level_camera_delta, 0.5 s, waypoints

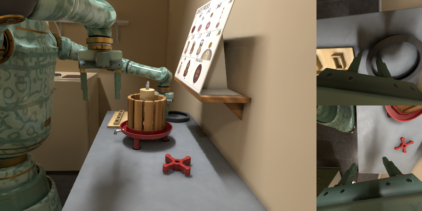R -151 131 612, 5 99 -11, 92 0 39, 76. L 35 345 1187, 0 100 0, 97 0 -23, 43. Base. Camera 362, 1 24 97, 100 -4 0

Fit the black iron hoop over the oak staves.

R500500500 L500500500499500500457 B500500500
